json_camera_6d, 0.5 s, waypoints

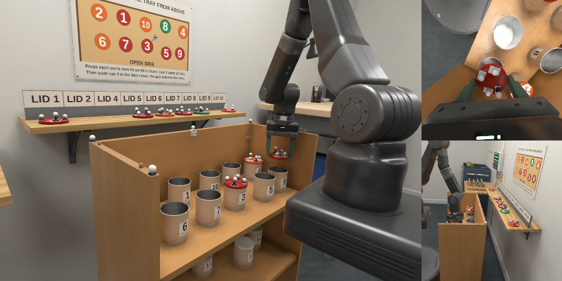R 259 50 930, -3 96 28, -98 -9 18, 70. Base. Camera 390, 4 -97 -22
{"arm": {"position": [0.259, 0.050, 0.930], "rotation": [-0.197, 0.263, -0.944, -0.980, -0.086, 0.181], "gripper": 0.070}, "base": [0.000, 0.000, 0.000]}

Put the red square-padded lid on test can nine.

{"arm": {"position": [0.259, 0.067, 0.931], "rotation": [-0.198, 0.257, -0.946, -0.979, -0.089, 0.181], "gripper": 0.060}, "base": [0.000, 0.000, 0.000]}
